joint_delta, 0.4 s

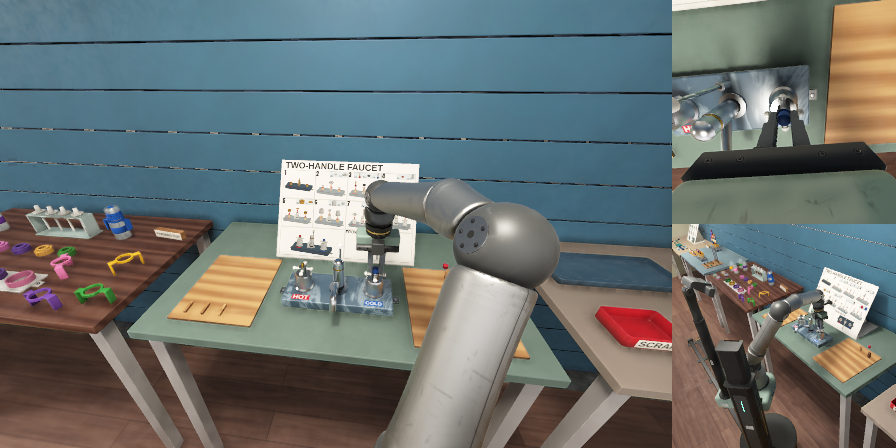R joints -93 -30 -121 95 -29 69 23, 400 -363 121, 1 -4 -100, -71 -71 2, 17. Torso joints 378. Base. Camera 1 96 596, 69 -54 -49, -62 -79 0

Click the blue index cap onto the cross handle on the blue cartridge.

R493484490512490484508483 T497 B500500500
